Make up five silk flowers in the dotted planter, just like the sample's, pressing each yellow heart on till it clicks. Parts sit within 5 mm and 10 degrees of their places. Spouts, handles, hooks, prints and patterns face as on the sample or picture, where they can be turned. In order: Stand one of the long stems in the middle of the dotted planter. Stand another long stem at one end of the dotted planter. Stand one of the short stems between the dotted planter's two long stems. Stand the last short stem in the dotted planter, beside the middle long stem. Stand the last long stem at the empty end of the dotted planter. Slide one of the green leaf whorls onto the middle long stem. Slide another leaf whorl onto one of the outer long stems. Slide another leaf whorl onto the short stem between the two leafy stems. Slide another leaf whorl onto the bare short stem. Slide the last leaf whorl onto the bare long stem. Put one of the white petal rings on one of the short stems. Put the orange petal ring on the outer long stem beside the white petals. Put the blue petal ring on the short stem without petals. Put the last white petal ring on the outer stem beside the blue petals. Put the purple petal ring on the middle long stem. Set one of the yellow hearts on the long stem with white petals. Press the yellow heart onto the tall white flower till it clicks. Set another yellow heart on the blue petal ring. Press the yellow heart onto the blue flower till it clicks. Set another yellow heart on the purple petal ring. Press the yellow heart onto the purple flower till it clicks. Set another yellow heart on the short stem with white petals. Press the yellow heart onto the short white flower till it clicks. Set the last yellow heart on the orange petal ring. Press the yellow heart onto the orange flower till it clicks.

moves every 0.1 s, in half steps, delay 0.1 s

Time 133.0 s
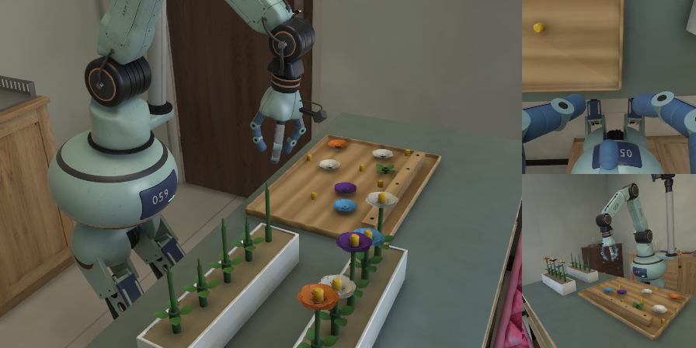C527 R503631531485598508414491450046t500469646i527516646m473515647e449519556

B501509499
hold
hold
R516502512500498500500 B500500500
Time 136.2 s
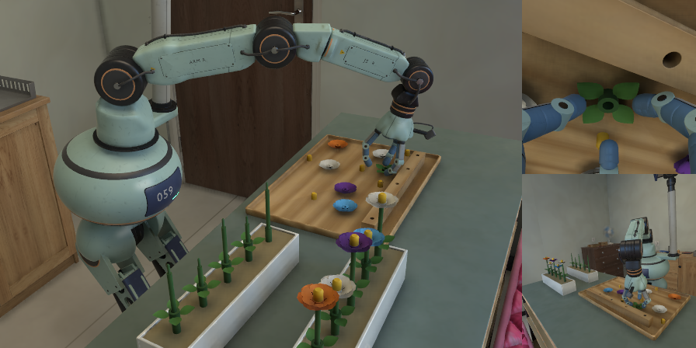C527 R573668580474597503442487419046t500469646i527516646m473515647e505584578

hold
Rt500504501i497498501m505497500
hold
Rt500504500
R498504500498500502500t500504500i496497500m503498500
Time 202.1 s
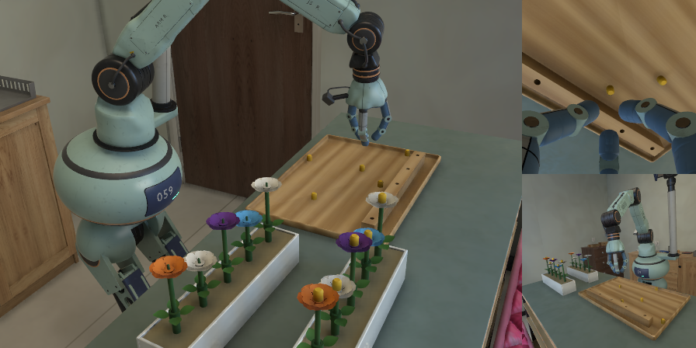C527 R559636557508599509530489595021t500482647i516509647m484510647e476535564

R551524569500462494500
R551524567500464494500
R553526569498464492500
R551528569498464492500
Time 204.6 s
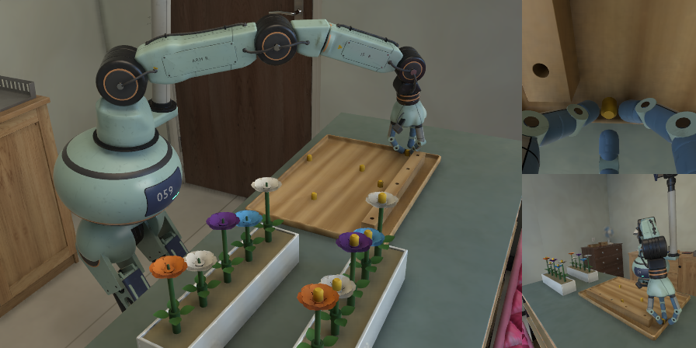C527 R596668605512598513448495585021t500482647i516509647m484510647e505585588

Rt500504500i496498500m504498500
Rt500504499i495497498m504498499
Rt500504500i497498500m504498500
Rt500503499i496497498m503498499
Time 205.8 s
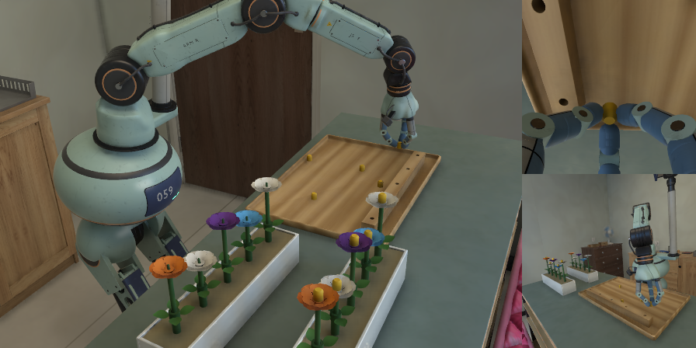C527 R586656592513598513451495587010t500486647i512509647m491506645e497561580

R437462421498510502500t500503498m499500500
R437464421500510502500i498496498m498501501
R437464419500512502500t500502499
R437466419500512502500m498501501
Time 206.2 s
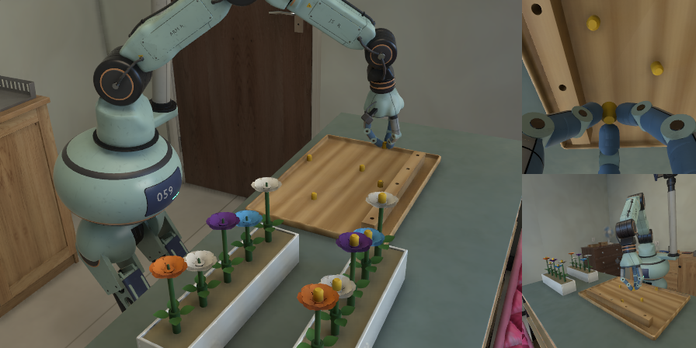C527 R572648574514598512458495591011t500485647i512508647m491506645e487545571

R435466419498510502500t500504498i496494497m501499499
R435466421498510502500t500505498i495494497m502498499
R437466421500510502500
R437466417500512502500m502499499
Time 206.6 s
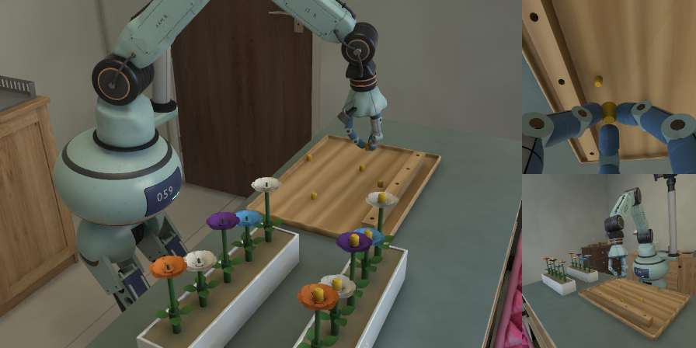C527 R558640556515598510466496594011t500485647i512508647m490506645e475534564

R437466417500512500500i496495498m501500500
R435466419500510500500t500504498i497495498m499501500
R437468421498510502500
R437468419498510502500
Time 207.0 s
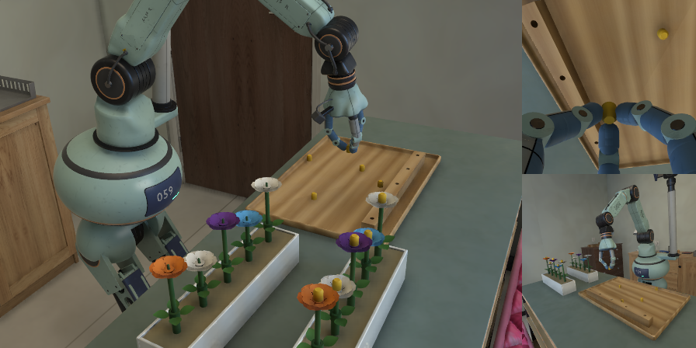C527 R544633538516598509474495596010t500486647i512508647m491505644e464526559

R437470419500510502500
R435470419500512502500
R435470419498512500500
R437470419498510500500
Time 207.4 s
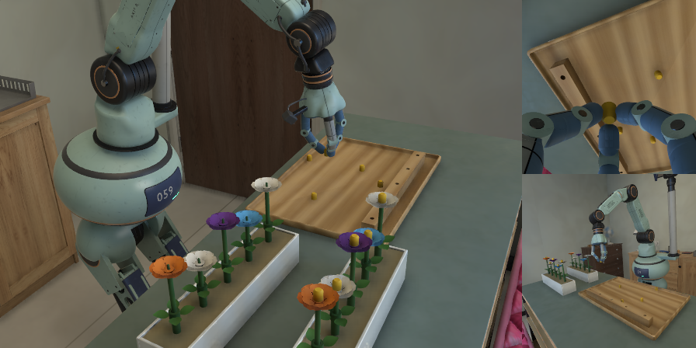C527 R530626520516598508483495598011t500485647i513508647m490506644e455522555

R437472419500510502500i496495497m501499500
R437472419500510502500i495494497
R435474417500510500500i496495497
R435476419500510500500t500505498i495494497
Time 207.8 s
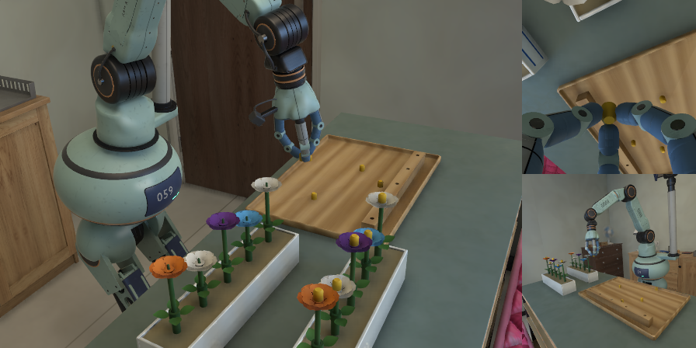C527 R516619502517598507490495599010t500485647i512508647m491505645e448520552

R437480421498510500500t500504499i497495498m500501500
R449488435
R463496454500504502500
R482500476500502502500t500504498
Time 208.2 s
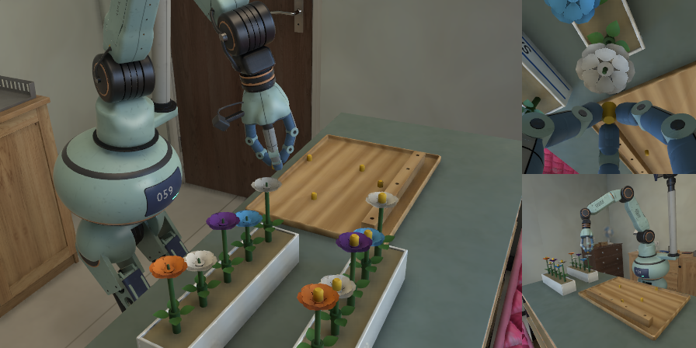C527 R502615485518598505496495600010t500485647i512508647m491505644e444520547

Rm499500500
Rt500503498i497496498
Ri498497499m498501501
R500502500t500504498i496495497m500499500
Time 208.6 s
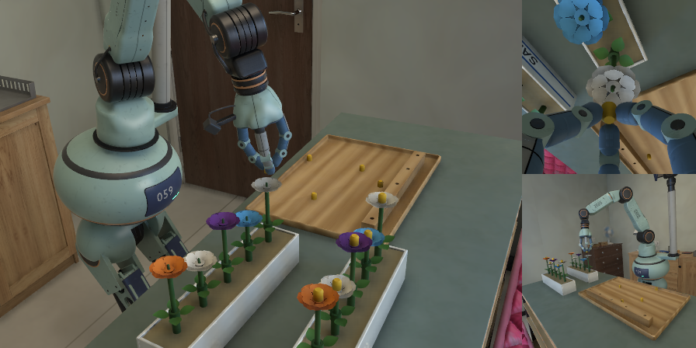C527 R500615482517598505497495600011t500485647i513508647m491506644e444520546

R498514498504500502500i496495498
R496524500508500506500m501499500
R498522500
R500514500502500502500
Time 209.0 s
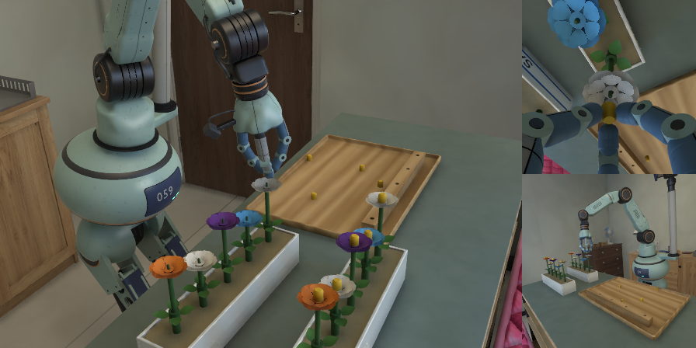C527 R499618482515599508498492600011t500485646i513508647m490505645e445522544

R498506500
hold
hold
hold
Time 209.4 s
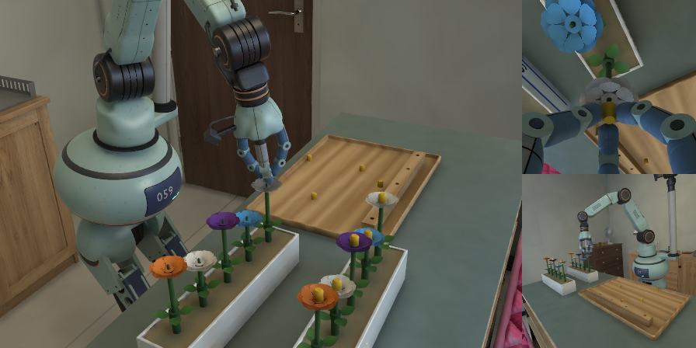C527 R499619482514599509498491600011t500485646i513508647m491505645e446522543

R500502500
R500504500
R500512500
R500518500
R502512500
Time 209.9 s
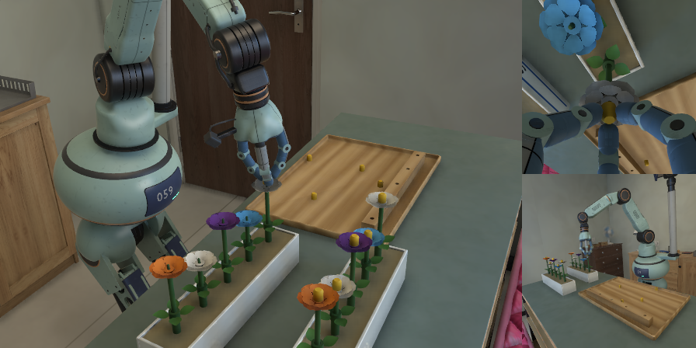C527 R499621482514599509498491600011t500485646i513508647m491505645e446523542

R500504502
hold
hold
hold
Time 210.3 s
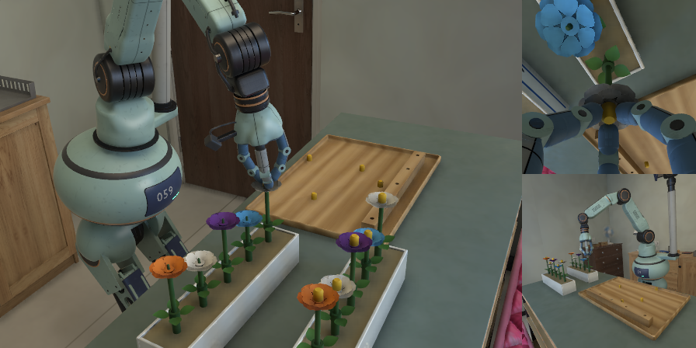C527 R499622483514599509498491600011t500485646i512508647m491505645e446523542

Rt500502499i498497498
Rt500501500i500499500
Rt500498500i502501500m498501500
Rt500496500i503502500m496502500
Rt500496500i504502500
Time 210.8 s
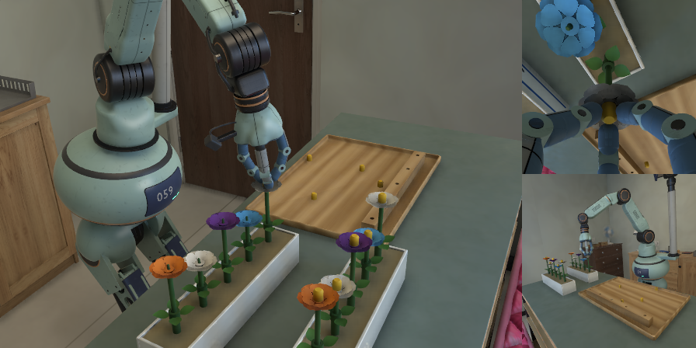C527 R499622483514599509498491600012t500485647i513508647m491505645e446523542

Rm497502500
Rt500497500
Ri503502501
R502496500t500497500i503502501
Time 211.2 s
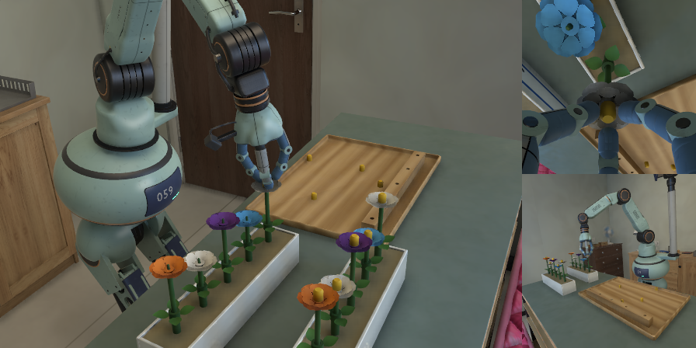C527 R499622483514599509498491600018t500482646i515509647m487507645e446523542

R502482500i503502501
R500474500498500502500t500503501i496497500m501500502
R498482498494500510500
R498496498490500516500t500505500i494496499m502499501
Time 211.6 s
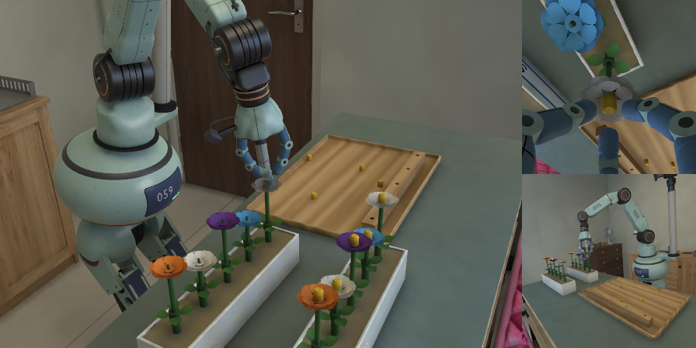C527 R499619482514599508498492600021t500480646i517510647m486508645e446522543

R500502498488500518500t500506500i494497499m504498500
R500500498490500516500t500506500i495497500m504497500
R500500500494500508500t500505500i495497500m504498500
R498504500498500502500t500506500i495497500m504497500
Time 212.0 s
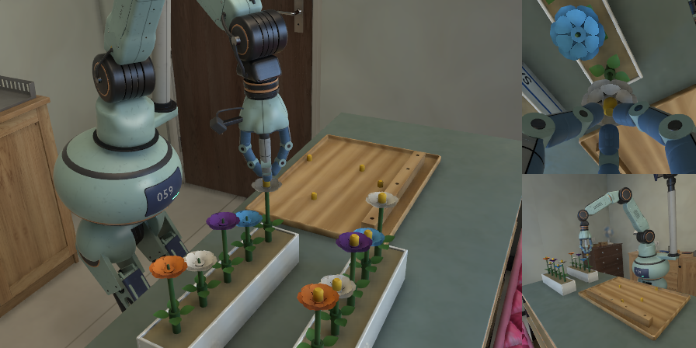C527 R499618482501600501498499600009t500487647i510506647m490506647e448523544

R498514500t500505500i495497500m505498500
R500522500t500505500m505497500
R502526500t500503498i496498497m504498498
R500534502t500506497i491496495m508496495
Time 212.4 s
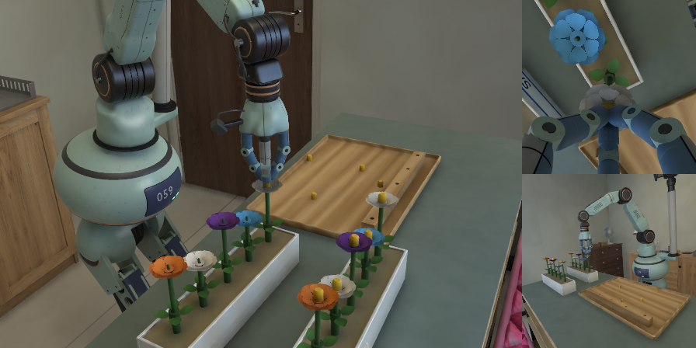C527 R499620482501600500498500600000t500492647i507504648m492504648e448523544

R500538500i491495495
R500540500t500506497
hold
R500530500
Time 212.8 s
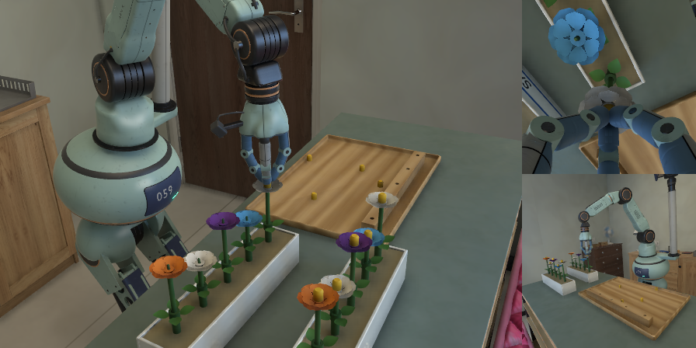C527 R499621482501600499498501600001t500492646i507504647m491504646e449523544

R500506500
R502480500
R502454498
R500448500m508496496
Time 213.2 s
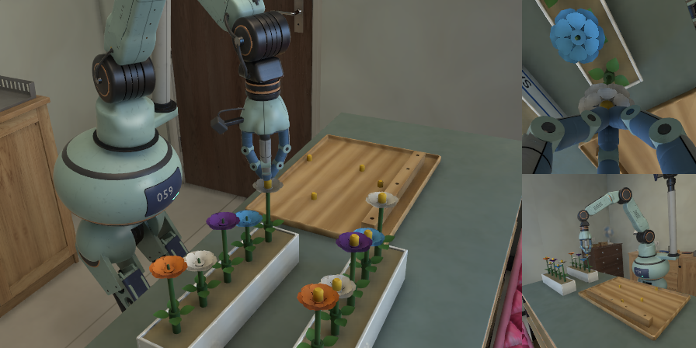C527 R499618482500600500498500600000t500493646i506503647m493504646e448523545

R498470502t500506497i491495494m509495495
R500492500t500507496i490494493m510494494
Rt500508496i489493492m511494493
R500500500i488493493
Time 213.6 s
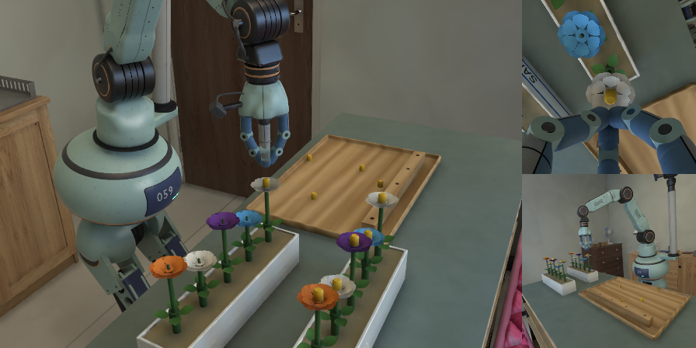C527 R499612482501600500498500600000t500493646i506503647m493503646e447521546

Rm511494493
Rt500505498i493496496m507496496
Rt500502499i496498497m504498498
hold
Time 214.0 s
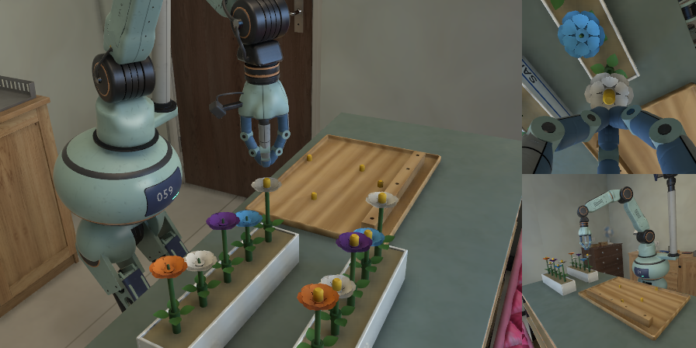C527 R498612482501600500498500600000t500493646i506503647m493503646e447521546

R510504514t500500499i498499498m502499498
R522510536t500494499i504503499m497502499
R537518558500502500500t500489500i509506500m492505500
R547528573500506500500t500489501i510506501m491506501
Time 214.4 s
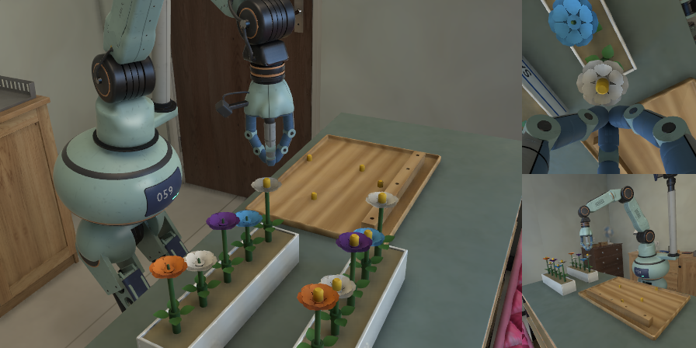C527 R502614487500600500498500600003t500489646i508505646m492504646e447521548

R551534581500506500500t500493501
R553534585500506500500i504502500
R553534585502506500500i501500500
R553536585502508500500
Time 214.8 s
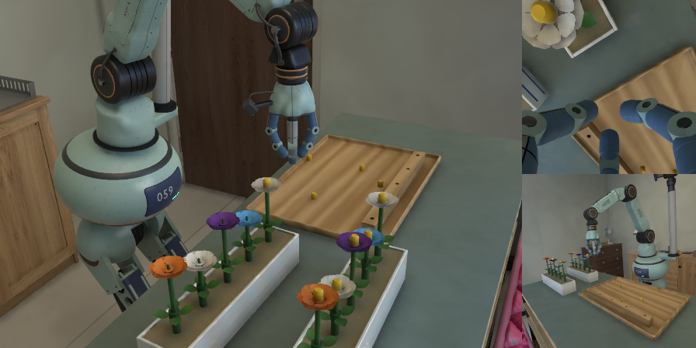C527 R513621505500600499503501600023t500480647i516510647m484510647e451520553

R551538583500508500500t500501500
R551538583500506500500
R553538583502506500500
R553536581502506498500
